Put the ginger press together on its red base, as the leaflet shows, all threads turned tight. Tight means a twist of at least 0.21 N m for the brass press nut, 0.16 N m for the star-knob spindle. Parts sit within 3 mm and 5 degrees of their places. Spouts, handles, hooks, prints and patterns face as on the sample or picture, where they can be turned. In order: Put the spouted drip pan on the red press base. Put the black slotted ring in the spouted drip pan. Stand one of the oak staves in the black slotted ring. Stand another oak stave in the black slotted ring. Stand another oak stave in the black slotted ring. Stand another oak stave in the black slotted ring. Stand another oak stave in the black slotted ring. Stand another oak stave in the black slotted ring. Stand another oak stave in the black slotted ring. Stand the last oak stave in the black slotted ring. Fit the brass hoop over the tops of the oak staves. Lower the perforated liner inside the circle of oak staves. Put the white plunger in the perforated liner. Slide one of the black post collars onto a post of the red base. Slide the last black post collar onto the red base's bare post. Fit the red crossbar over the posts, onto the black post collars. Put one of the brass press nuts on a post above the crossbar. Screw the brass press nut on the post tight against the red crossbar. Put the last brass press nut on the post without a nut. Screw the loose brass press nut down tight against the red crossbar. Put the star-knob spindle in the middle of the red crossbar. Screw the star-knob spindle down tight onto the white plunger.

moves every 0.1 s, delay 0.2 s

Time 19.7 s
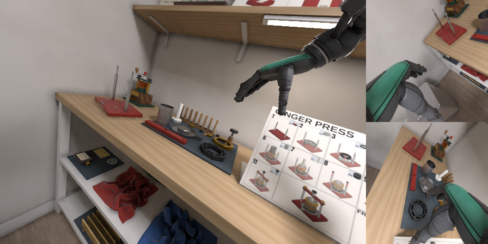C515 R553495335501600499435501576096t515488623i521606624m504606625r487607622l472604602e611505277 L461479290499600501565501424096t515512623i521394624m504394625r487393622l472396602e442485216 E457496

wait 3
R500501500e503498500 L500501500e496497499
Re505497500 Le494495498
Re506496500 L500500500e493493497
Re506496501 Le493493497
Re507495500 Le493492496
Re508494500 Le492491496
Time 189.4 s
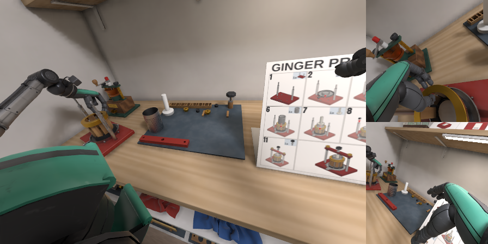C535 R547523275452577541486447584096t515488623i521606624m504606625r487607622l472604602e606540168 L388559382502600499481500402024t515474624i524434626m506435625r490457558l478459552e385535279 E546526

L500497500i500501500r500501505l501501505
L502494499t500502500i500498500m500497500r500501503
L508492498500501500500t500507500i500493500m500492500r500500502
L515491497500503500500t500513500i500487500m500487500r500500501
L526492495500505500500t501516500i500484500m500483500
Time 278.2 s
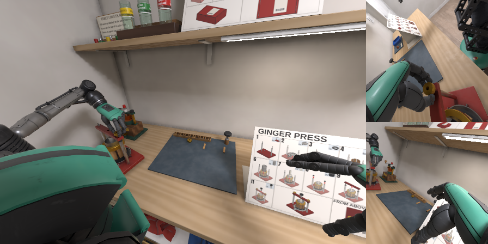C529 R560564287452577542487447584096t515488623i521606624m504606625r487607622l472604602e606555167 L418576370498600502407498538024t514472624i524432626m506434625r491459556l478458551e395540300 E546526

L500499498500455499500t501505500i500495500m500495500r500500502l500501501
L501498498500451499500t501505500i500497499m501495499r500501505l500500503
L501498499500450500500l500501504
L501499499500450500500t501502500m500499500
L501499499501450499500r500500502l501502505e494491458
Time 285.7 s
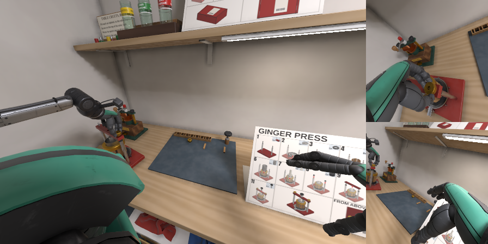C529 R560564287452577542487447584096t515488623i521606624m504606625r487607622l472604602e607555167 L419575369499600500493500400020t514470624i524433626m505437625r490460560l479460555e389527265 E546526

L502501499499549500500t502494499i499506499m501502499r500499498l500499498
L502501499499550500500r500499498l500499498
L502501498499551499500t502492498i499508498m500504499
L502501498499551499500t502491498r499499499
L502501498499550500500r499498499
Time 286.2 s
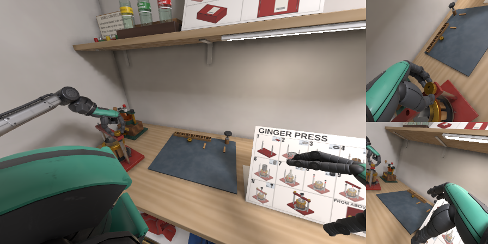C529 R560563287452577542487447584096t515488623i521606624m504606625r487607622l472604602e607555167 L418575370499600501419500441021t514471624i523433626m506437625r490459557l478459551e388540278 E546526

L501501497498550501500t503492498i500506498m500503499
L501501497498548501500t502494499i500504499m500502499r500499500
L500501498498540500500t501498500i500501500m500501500r500501500
L500500498499530500500t501500500i500499500m500499500
L499500497499517500500t500501500i500498500m500498500r500501500
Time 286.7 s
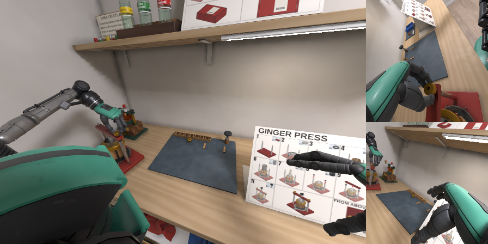C529 R560563287452577542487447584096t515488623i521606624m504606625r487607622l472604602e607555166 L419575370499600501403498524021t514472624i524434625m506437624r490457556l478458551e395540299 E546526

Lt500502500i500498500m500498500
Lt500502500i500497500m500498500
Lt500505500i500495500m500494500r500501502l500501501
Lt501504500i500497500m501493500r500501504l500501504
Lr500501503l500501503
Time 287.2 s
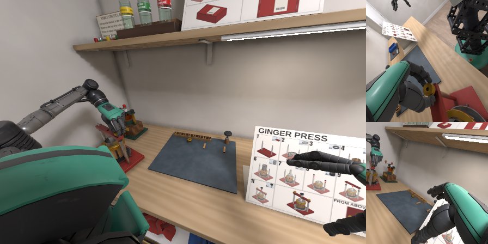C529 R560563287452577542487447584096t515488623i521606624m504606625r487607622l472604602e607555167 L419576369499600501410499544028t514475624i524431625m506433625r490458556l478458551e397539303 E546526

Lm500498500r500501506l501501505
L501500500500493500500
L500500500500482500500m500501500r500500504l500500503
L499499500500470500500r500500502l500500502
L500499499500459500500r500500502e485506466
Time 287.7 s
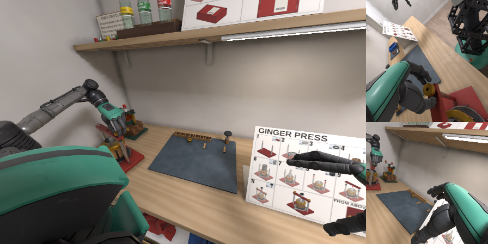C529 R560563287452577542487447584096t515488623i521606624m504606625r487607622l472604602e607555167 L419576369499600500407499537036t514478624i524428625m506427625r490460563l478460557e395539300 E546526

L500499499500453500500r500500502
L500500499500451500500l501500501
L500500499501450500500
L501499499501450500500
L501499499501451499500l500501501
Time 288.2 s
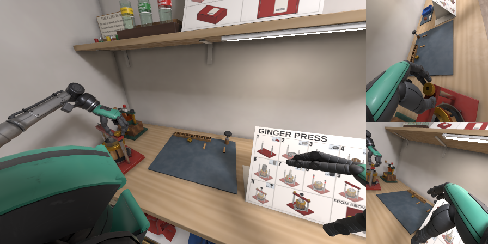C529 R560564287452577542487447584096t515488623i521606624m504606625r487607622l472604602e607555167 L419576369498600499408498461035t514478624i524428625m506428625r490460566l479460559e389540280 E546526

L501499499501451499500e499478466
L500499500501451500500
L501499500500452500500e505466487
L502501500500453500500e503481498
L501500500500452500500e502489508
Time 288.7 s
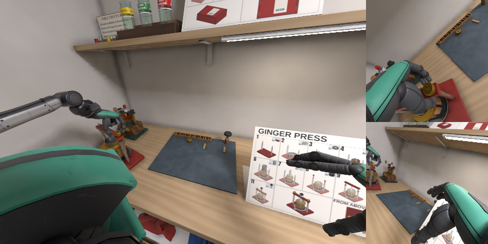C529 R560564287452577542487447584096t515488623i521606624m504606625r487607622l472604602e607555167 L419576369499600500473500404035t514478624i524428625m506428625r490460566l478461560e389527265 E546526

L500500501501450500500
L499500501500450500500
L500500501500450500500t501495500i500505500m500505500e506491539
L500500500500450500500
L500500500500455500500t500495500i500505500m500505500
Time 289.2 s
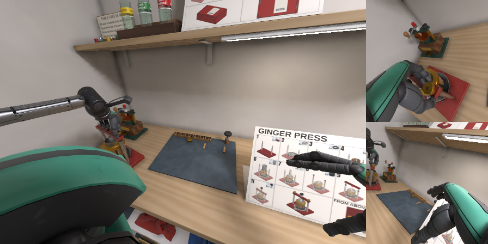C529 R560564287452577542487447584096t515488623i521606624m504606625r487607622l472604602e607555167 L419576369500600500556500417035t514478624i524428625m506428625r490460566l478461560e391520276 E546526

L500500500499463500500t500499500i499500500m499500500
L500500499498481501500t500494498i499503499m500502499r500500499l500500499
L500500499498504501500t502483495i499508498m500507497r500500497l501500497
L499500499498525501500t503473490i499513496m500512495
L498499498499539500500i499514496r500500497l501499497
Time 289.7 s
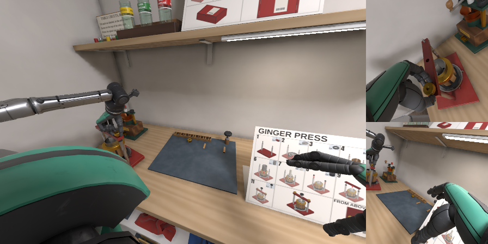C529 R560564287452577542487447584096t515488623i521606624m504606625r487607622l472604602e607555166 L419576369499600500592501462024t515472624i523433625m506433625r490460566l478461559e393520288 E546526

L497500498499547499500t502474490i498515495m499511496r500500497l501499497
L498500498499550499500e491510456
L499500498499550499500t501476491i498515496m500509497r500500497l500500498
L499501498500550498500t501479493i498514496m500508498r500500497l500500498
L500501497500551498500t500481494i498513497m500507498l500500498
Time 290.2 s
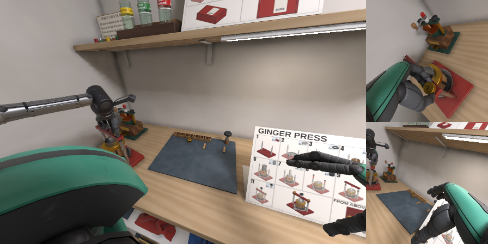C529 R560564287452577542487447584096t515488623i521606624m504606625r487607622l472604602e607555167 L419576368498600498541499409020t516469623i524433625m505437624r490460561l479460555e390522269 E546526

L500501498500551499500t500484495i498511497m500506498r500499497l500499498e495529494
L500501498500550499500t500488496i498511497l500499498
L500500498499550499500t500490497i498510498m501506498
L500501498499550500500t500491497r500499499l500499499
L500500498500550500500i498512497
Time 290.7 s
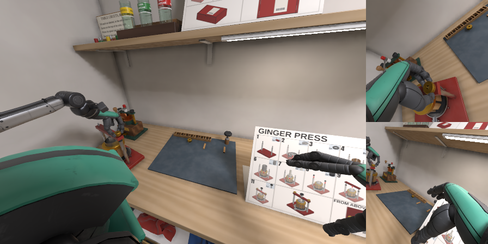C529 R560564287452577542487447584096t515488623i521606624m504606625r487607622l472604602e607555167 L418576369498600500455499411020t515468623i524431625m506435625r490459557l478459552e388535268 E546526

L500500498500550499500m500506498r499498499
L500500498499551499500t502490497i499511497
L499500498499551500500t503488497i499511497
L499500498500550500500t503486496m500507498
L500500498500545500500t502493498i499506499m500504499
